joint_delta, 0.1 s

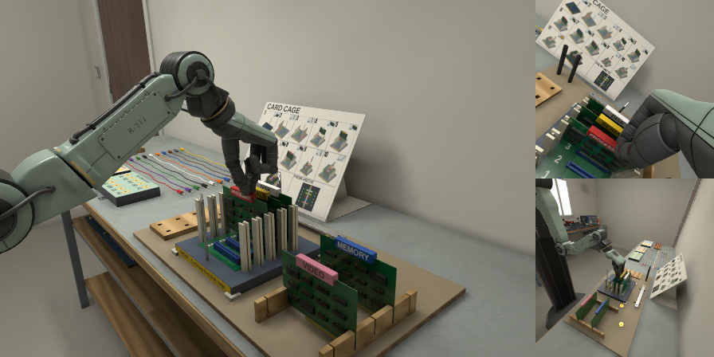R joints -9 6 115 -1 -84 1, 589 96 179, 1 0 -100, 99 13 1, 0, tips 19 47 149, 22 62 150, 8 52 88, -14 49 78. Torso joints 785. Base. Camera 236 -585 447, 48 82 -32, 86 -51 -4

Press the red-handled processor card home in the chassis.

R497493479495523502500t501509497i502491497m501500496r500500497 B500500500
